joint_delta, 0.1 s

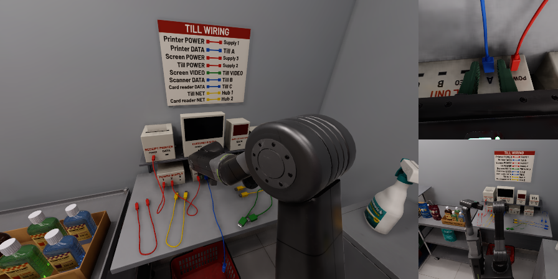R joints -89 29 83 -11 39 20, 156 591 962, 12 47 -87, -97 25 0, 27. Torso joints 350. Base. Head 60 24. Camera -124 82 1426, 46 79 -41, 86 -51 0

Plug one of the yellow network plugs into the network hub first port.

R500464521517508463500 B500500500 E499500
